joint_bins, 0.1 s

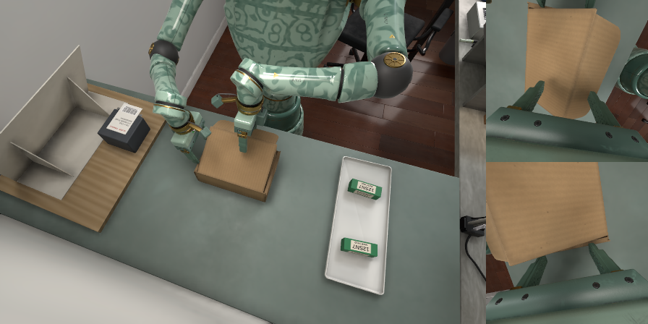R joints 53 20 -43 86 100 -127 -3, 514 -118 91, 0 22 -98, 100 2 0, 80. L joints 95 17 -96 99 111 -100 25, 461 28 160, 14 1 -99, -99 -2 -14, 84. Torso joints 373. Base. Camera 832 174 820, -39 -18 -90, -35 94 -4

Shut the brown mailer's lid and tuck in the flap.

128 128 128 127 127 129 127 186 124 129 126 130 118 131 129 195 128 128 128 128
